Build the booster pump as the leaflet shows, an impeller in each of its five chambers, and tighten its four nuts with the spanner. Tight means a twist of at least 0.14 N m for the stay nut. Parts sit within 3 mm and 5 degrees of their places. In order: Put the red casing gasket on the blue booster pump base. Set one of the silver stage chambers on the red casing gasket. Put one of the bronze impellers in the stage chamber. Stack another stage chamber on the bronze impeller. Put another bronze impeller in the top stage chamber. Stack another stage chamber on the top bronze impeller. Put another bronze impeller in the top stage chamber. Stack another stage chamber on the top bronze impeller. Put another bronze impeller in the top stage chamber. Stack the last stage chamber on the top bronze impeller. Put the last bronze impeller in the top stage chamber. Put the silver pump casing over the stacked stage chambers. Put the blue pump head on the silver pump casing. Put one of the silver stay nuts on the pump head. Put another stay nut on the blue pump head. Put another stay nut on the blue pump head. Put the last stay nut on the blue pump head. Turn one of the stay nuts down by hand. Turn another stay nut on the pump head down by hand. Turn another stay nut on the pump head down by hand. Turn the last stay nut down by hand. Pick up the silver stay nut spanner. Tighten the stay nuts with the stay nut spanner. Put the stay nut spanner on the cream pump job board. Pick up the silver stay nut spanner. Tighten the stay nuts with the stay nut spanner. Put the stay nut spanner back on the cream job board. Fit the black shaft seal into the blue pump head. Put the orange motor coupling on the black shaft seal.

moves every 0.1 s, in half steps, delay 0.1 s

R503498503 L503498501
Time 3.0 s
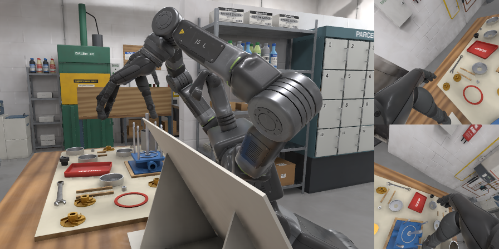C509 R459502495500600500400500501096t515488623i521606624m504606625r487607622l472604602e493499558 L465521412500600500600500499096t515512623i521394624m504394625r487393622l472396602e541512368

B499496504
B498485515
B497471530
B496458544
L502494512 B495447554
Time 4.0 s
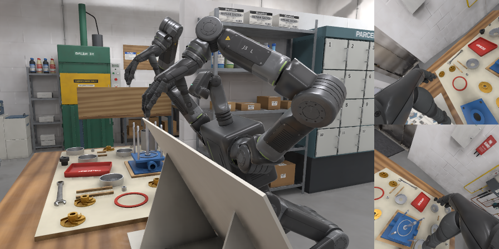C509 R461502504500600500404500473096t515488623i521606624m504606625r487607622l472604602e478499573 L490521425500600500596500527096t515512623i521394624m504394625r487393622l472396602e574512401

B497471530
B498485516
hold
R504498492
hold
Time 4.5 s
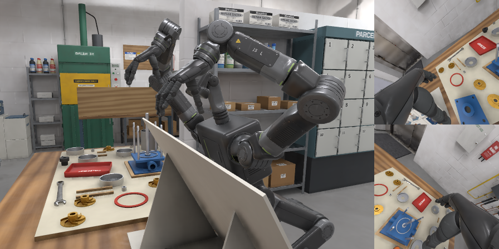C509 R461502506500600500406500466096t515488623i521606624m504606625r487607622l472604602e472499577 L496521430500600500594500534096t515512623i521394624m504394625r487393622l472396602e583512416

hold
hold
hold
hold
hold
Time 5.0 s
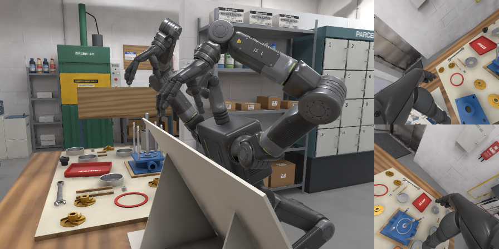C509 R462502506500600500406500466096t515488623i521606624m504606625r487607622l472604602e472499577 L496521430500600500594500534096t515512623i521394624m504394625r487393622l472396602e583512415

hold
R499500504 L501498504
Re498496505 L499498504e504492499
Re496490508 L499500504e507486495
Re495484510 Le511480494
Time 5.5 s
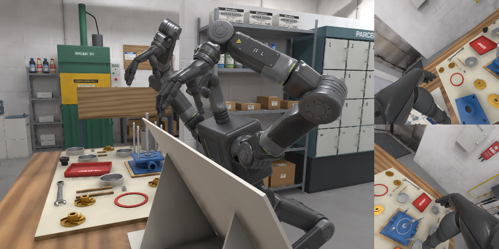C509 R461502506500600500406500466096t515488623i521606624m504606625r487607622l472604602e472499577 L496521430500600500594500534096t515512623i521394624m504394625r487393622l472396602e584512415

R501502502e494482513 Le511478494
Re495480515 L500500500e513474493
Re495476517 Le513470493
Re495474517 Le515466495
Re498470518 Le515464495
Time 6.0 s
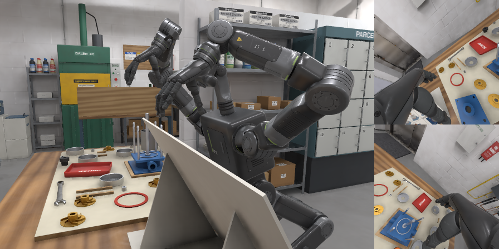C509 R461502506500600500406500466096t515488623i521606624m504606625r487607622l472604602e471494581 L496521430500600500594500534096t515512623i521394624m504394625r487393622l472396602e587506414

Re498470518 L501500504e515462495
Re500468517 Le515460495
Re499470515 Le513460495
Re499470515 Le513460495
Re501468515 Le511458496
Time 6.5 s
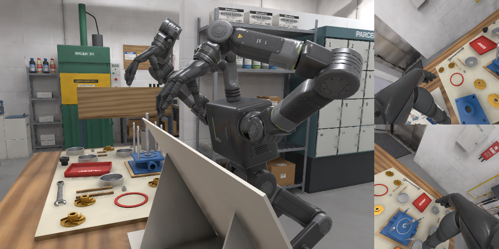C509 R461502506500600500406500466096t515488623i521606624m504606625r487607622l472604602e471487585 L496521430500600500594500534096t515512623i521394624m504394625r487393622l472396602e590496413

R503498503e503468514 Le511458496
Re503468514 Le509460497
Re502470512 Le509460497
Re501470510 L501496504e508460497
Re501470510 L501496504e508460497
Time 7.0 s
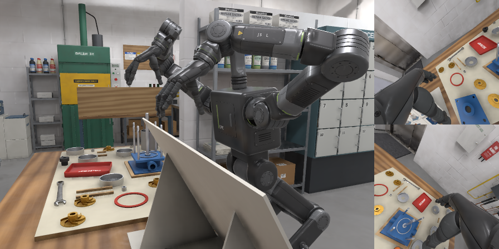C509 R462502506500600500406500466096t515488623i521606624m504606625r487607622l472604602e471479588 L496521430500600500594500534096t515512623i521394624m504394625r487393622l472396602e593486413

R501496504e501474508 Le506466498
Re502478506 L501496502e504472499
Re501484504 Le504480499
Re501486504 Le504484499
R501496502
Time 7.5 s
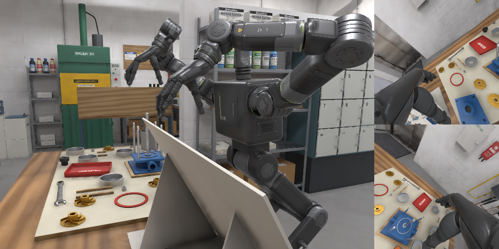C509 R462502506500600500406500466096t515488623i521606624m504606625r487607622l472604602e471473590 L496521430500600500594500534096t515512623i521394624m504394625r487393622l472396602e594478412

hold
hold
hold
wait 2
L503496501
L504494499500498500500
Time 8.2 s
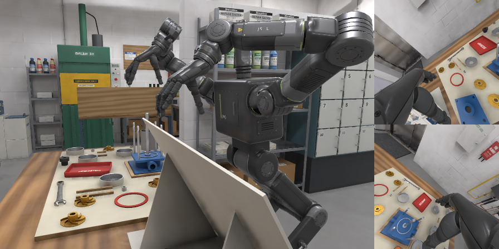C509 R462502506500600500406500466096t515488623i521606624m504606625r487607622l472604602e471472591 L496521430500600500594500534096t515512623i521394624m504394625r487393622l472396602e594476412

L506494492503496501500
L509492484503494503500e518510496
L515490476506490504500e525516493
L519488470508488506500e530522494
L521492465511486507500e531534491
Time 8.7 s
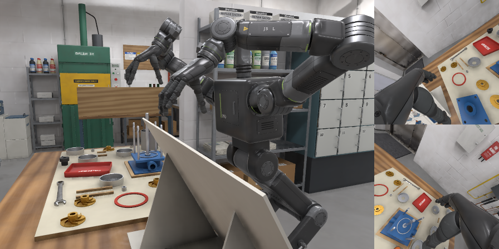C509 R462502506500600500406500466096t515488623i521606624m504606625r487607622l472604602e471472591 L498520426498600503592501539096t515512623i521394624m504394625r487393622l472396602e597478411

L523494464513486506500e533542491
L523496462515484507500e532548489
L523498464518486509500e528556488
L520502467520486508500e525560487
L518508472522490507500e518568485
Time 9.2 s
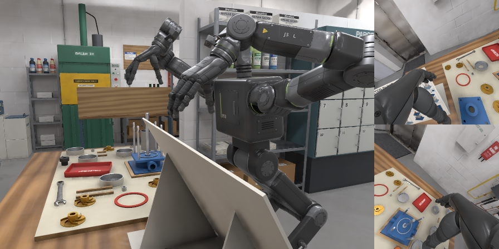C509 R462502506500600500406500466096t515488623i521606624m504606625r487607622l472604602e471472591 L503519417490598516587501550096t515512623i521394624m504394625r487393622l472396602e604489409

L512512479524492507500
R499498503 L502514487525496506500
L492516496525500504500e485570482
L485516505523504505500e474570480
L476514517522508503500e462570482
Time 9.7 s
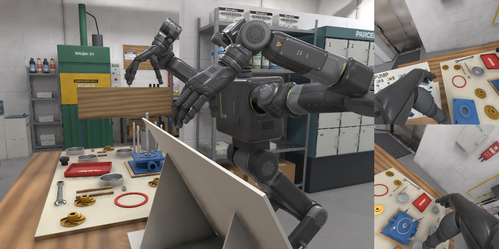C509 R462502506500600500406500466096t515488623i521606624m504606625r487607622l472604602e471472591 L504523413484592535585494553096t515512623i521394624m504394625r487393622l472396602e606506405

L470508528520510502500e453558481
L464508536517514500500e441548483
L460500542513516500500e433538485
L456496550510518499500e428528487
L457490553506520498500e429512491
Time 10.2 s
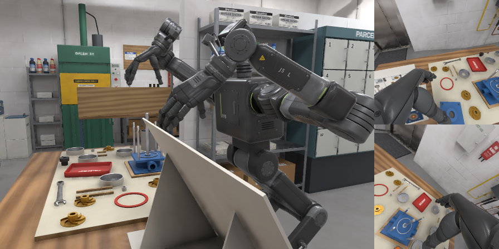C509 R462502506500600500406500466096t515488623i521606624m504606625r487607622l472604602e471472591 L496525421488586550590488542096t515512623i521394624m504394625r487393622l472396602e593520400

L460486555503520497500e428504494
L464482555501520497500e433496496
L466482553499518496500e438490499
L471480551495518498500e443482501
L476480547493516498500e450478503
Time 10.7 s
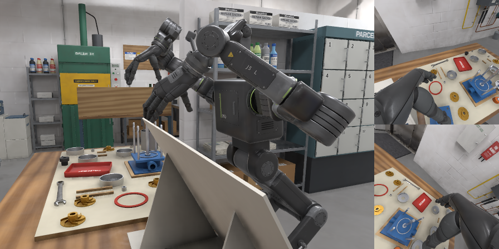C509 R462502506500600500406500466096t515488623i521606624m504606625r487607622l472604602e471472591 L487522434499585553595484527096t515512623i521394624m504394625r487393622l472396602e576521399

L481482543492512496500e455480503
L485482535492510496500e459482504
L489484529495508498500e472480504
L493488522496506499500
L495490515
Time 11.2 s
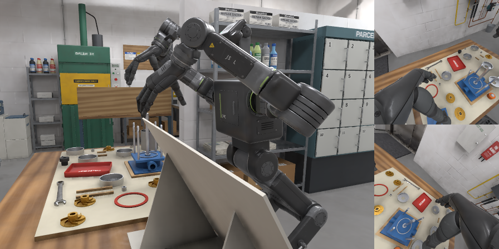C509 R461502506500600500406500466096t515488623i521606624m504606625r487607622l472604602e471472591 L483518442506588548597483518096t515512623i521394624m504394625r487393622l472396602e565517400

L499496509497502499500
hold
hold
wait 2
L501496504
L502494506
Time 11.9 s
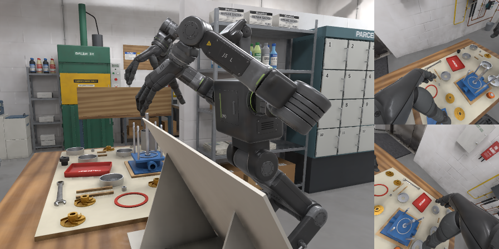C509 R462502506500600500406500466096t515488623i521606624m504606625r487607622l472604602e471472591 L482518443507588546597483517096t515512623i521394624m504394625r487393622l472396602e563515400

hold
hold
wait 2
R504500501497500497500
R510502499494502494500
R515504495489502487500e498504507
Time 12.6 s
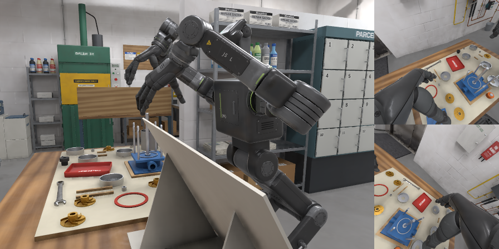C509 R462502505501600500406500466096t515488623i521606624m504606625r487607622l472604602e471472591 L482517443507588546597483517096t515512623i521394624m504394625r487393622l472396602e563515400

R522506490483504481500e500502511
R529508486478506474500e496506514
R536508483473508465500e495510517
R543504478470510458500e494512519
R549500476465514449500e495514523
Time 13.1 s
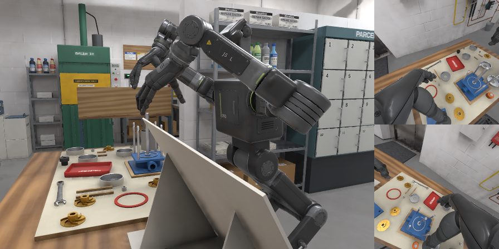C509 R468504501518597484406513469096t515488623i521606624m504606625r487607622l472604602e471473593 L482517443507588546597483517096t515512623i521394624m504394625r487393622l472396602e563515400

R555490474462518441500e494516525
R559480475461524433500e496516529
R562464476461526425500e496516531
R560452477459532415500e495522534
R552436479460536404500e494526538
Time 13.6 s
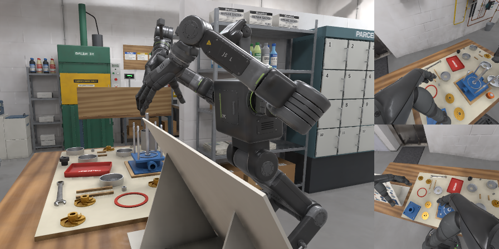C509 R483500493556568452417550474096t515488623i521606624m504606625r487607622l472604602e470477600 L482517443507588546597483517096t515512623i521394624m504394625r487393622l472396602e563515400

R539422484461540395500e498524541
R522406490464542386500e498526541
R499398498467542376500e500526542
R477394506470542368500e500530542 L503498503
R448396516473544359500e501534544
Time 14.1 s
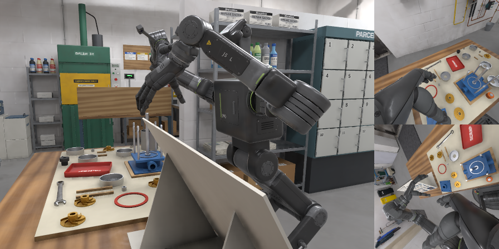C509 R491478488560490420477593470096t515488623i521606624m504606625r487607622l472604602e469482609 L482517443507588546597483517096t515512623i521394624m504394625r487393622l472396602e563515400

R423404527476542354500e503534545
R399420538476540347500e505534545
R380442549475536341500e508534546
R370468557475534339500
R375492553474530344500
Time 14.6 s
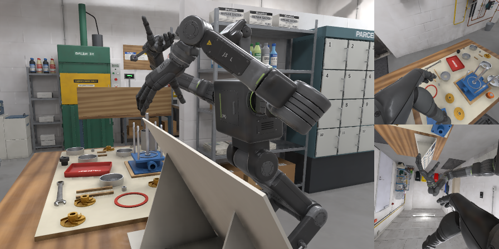C509 R468455494478444420565553446096t515488623i521606624m504606625r487607622l472604602e470489620 L482517443507588546597483517096t515512623i521394624m504394625r487393622l472396602e563515400

R404502528475522358500
R446502492479512376500e487500475
R485502459486504390500e481484454
R509514442494502400500e480476439
R525526438501502402500e484472436
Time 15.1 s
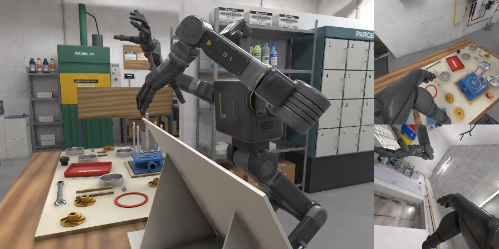C509 R445457497425495434562459433096t515488623i521606624m504606625r487607622l472604602e470491620 L482517444507588546597483517096t515512623i521394624m504394625r487393622l472396602e563515400

R538542444508502404500e486476437
R538554457513506406500e488482443
R519566483517516411500e490492453
R489570512520528419500e492500471
R468568537521538427500e495504485
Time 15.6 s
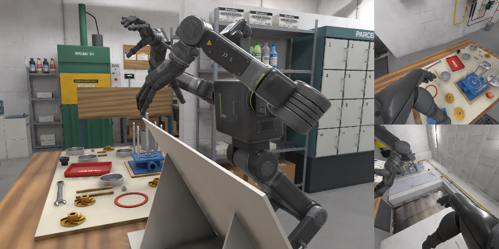C509 R452470485443556440511433427096t515488623i521606624m504606625r487607622l472604602e466486606 L482517443507588546597483517096t515512623i521394624m504394625r487393622l472396602e563515400

R467564550522540435500e497502492
R474562554522538443500e496506495
R485556554522536448500e496506495
R493550553521532452500e497506497
R501544551521530457500e497506497
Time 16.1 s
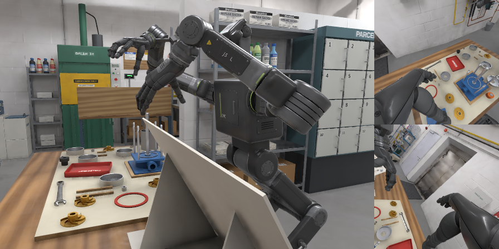C509 R446488497469589467454456423096t515488623i521606624m504606625r487607622l472604602e465488604 L482517443507588546597483517096t515512623i521394624m504394625r487393622l472396602e563515400

R505538549521526463500e498502494
R508534546520524467500e498502494
R510526541518520472500e498502494
R510522535515516476500e498502494
R508516529512512481500e497506499
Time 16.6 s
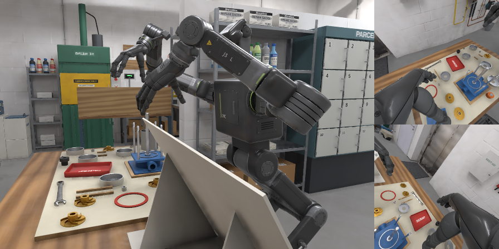C509 R448498508494599487429487431096t515488623i521606624m504606625r487607622l472604602e464489603 L482517443507588546597483517096t515512623i521394624m504394625r487393622l472396602e563515400

R507512525510510486500e499502496
R507506519507508489500e500500500
R507502513504504494500e499500498
hold
hold
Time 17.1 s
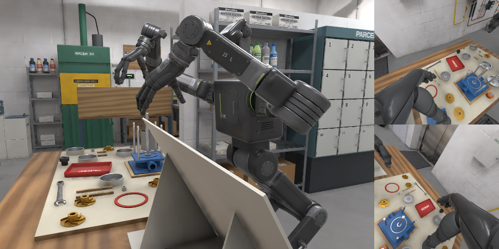C509 R450501514506600494423501436096t515488623i521606624m504606625r487607622l472604602e464489603 L482517443507588546597483517096t515512623i521394624m504394625r487393622l472396602e563515400

R501498502500500500500
hold
hold
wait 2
R502496506
R503496508
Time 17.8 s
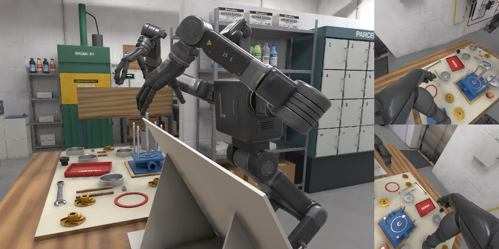C509 R450501514506600495423501436096t515488623i521606624m504606625r487607622l472604602e464489602 L482517443507588546597483517096t515512623i521394624m504394625r487393622l472396602e563515400

hold
hold
hold
hold
Li499500500m500513500r500505501
Li496500500m500539491r500528499l501515506
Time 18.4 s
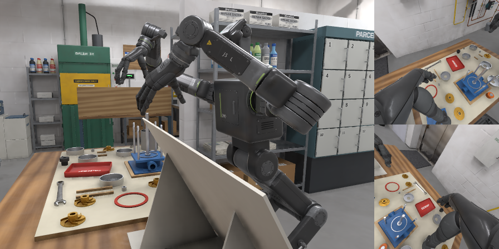C509 R450501514506600495423501436096t515488623i521606624m504606625r487607622l472604602e464489603 L482517443507588546597483517096t515512623i521394624m504394625r487393622l472396602e563515400

Li495500500m501557468r501560478l505546502
Li495500500m502547454r502559452l507563478
Lm502523459r504535447l506548454
Ll504520457
Lr500500488l500501478
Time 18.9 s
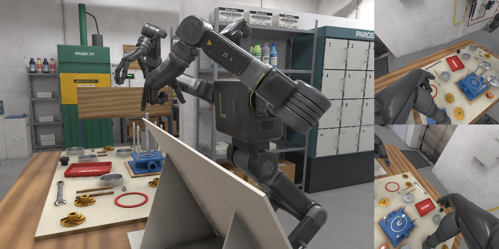C509 R450501514506600495423501436096t515488623i521606624m504606625r487607622l472604602e464489603 L482517443507588546597483517072t515512623i515395624m506456578r490460573l479463573e563515400

Lr500500497l501500496
Ll501500498
L501498502t500497501i500508502l501499498
L496508499501498502500t500492502i500514502
L489522493499496503500t500489501i500516497
L486548490499494504500t500489501i500512494
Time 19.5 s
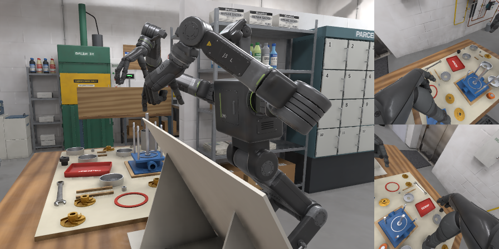C509 R450501514506600495423501436096t515488623i521606624m504606625r487607622l472604602e464489603 L482519443506588547597483518062t515507624i515406626m506456574r490460566l479461560e563515400

L483572487498490507500t500491498i500510487
R503498501 L483594487499484509500t500491493i501511485
L482606485498480511500t500489486i502510489
L485612486496478514500t500489484i501510495
L485612486495478515500t500489488i501509499
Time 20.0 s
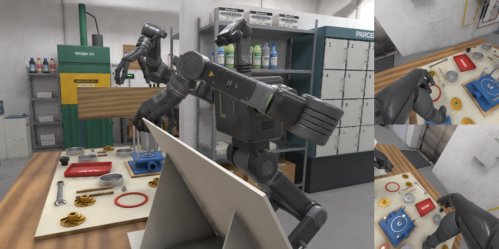C509 R450501514506600495423501436096t515488623i521606624m504606625r487607622l472604602e464489603 L477539439495589546595490529034t516489615i516425608m506456574r490460566l479461560e571522399

L485614488495478515500t501488494i501511500
L483612489496480512500t502489498i501505500e526522501
L483604489497482510500t502489499i501505500e513520502
L483590489496486508500t501493500
L486566490496490508500t500495500
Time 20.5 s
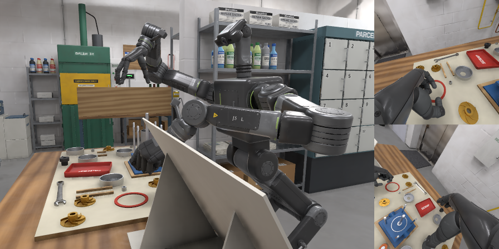C509 R450501514506600495423501436096t515488623i521606624m504606625r487607622l472604602e464489603 L472566436479589541589500545012t518473606i518436608m506456574r490460566l479461560e578528400

L489542493498494505500t499502499i500504498m500500499r500500499l500500499
L495518498499496503500t500503500i500501500m500501500r500499500
Lt500499500r500499500
Lt501495498i501504498m500500499r500500499l500500499
Lt500499500i500499500m500499500r500501500l500500501
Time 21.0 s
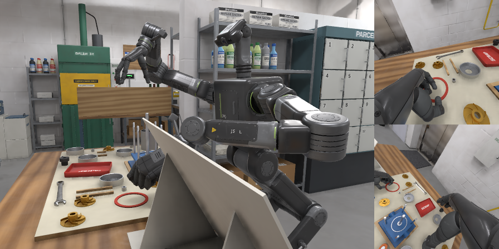C509 R450501514506600495423501436096t515488623i521606624m504606625r487607622l472604602e464489603 L470575434475589539588503548008t517471606i518438608m506457574r490459566l479461559e578531400

Lt500499500
L501502502m500500501r500500501l500500501
L503512501
L503524501
L503532501
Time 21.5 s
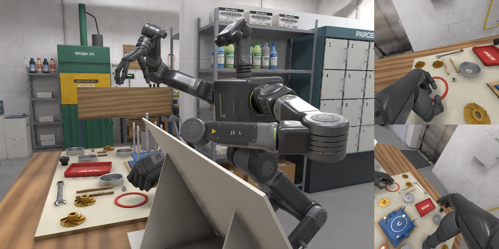C509 R450501514506600495423501436096t515488623i521606624m504606625r487607622l472604602e464489603 L470576434475589539588503548007t517469606i518437607m506456574r490460566l478461560e578532400

L503534503
L503532503
L501524504
L501518502
L501514502
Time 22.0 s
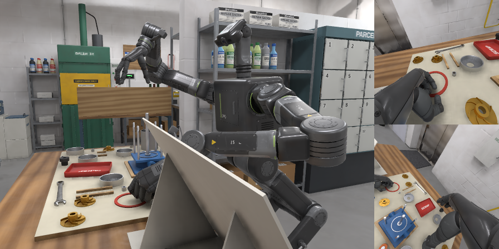C509 R450501514506600495423501436096t515488623i521606624m504606625r487607622l472604602e464489603 L470584434475589539588503548007t517469606i518437608m506456574r490460566l478461560e578534401

L501512502
hold
hold
L501506502t499501502
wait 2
Lt499496501i500505500
hold
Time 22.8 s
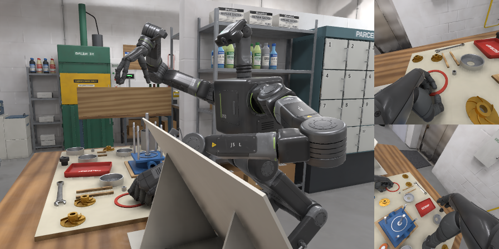C509 R451501514506600495423501436096t515488623i521606624m504606625r487607622l472604602e464489603 L470585434475589539588503548006t518468605i518437608m506456574r490460566l478461560e578535401

hold
Li501505500
hold
Lt499498501i501505500
Li500505500
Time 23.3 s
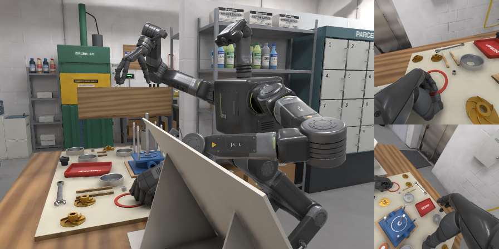C509 R451501514506600495423501436096t515488623i521606624m504606625r487607622l472604602e464489603 L470585434475589539588504548000t519464605i519444608m506457574r490460566l478461560e578535401

L501506502t499502501i500501500
Lt499499499i500502498m500500498r500500498l501500498
Li501503497m500500497r500500497l501500497
Lt500497499i501504498m500500497
Lm500500497r500500497l501500497
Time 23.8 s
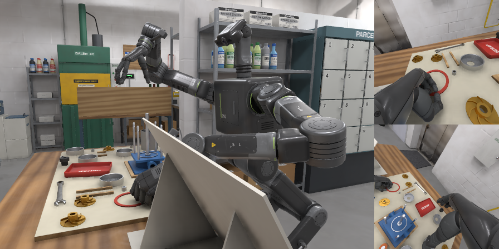C509 R451501514506600495423501436096t515488623i521606624m504606625r487607622l472604602e464489603 L470586434475589538588504548000t519465605i519446607m507456572r490460564l479461558e578535401

Lt499497500m500500497r500500497
hold
Lm500500497r500500497l500500498
hold
L501502502m500500497r500499498l500500498
L501496504
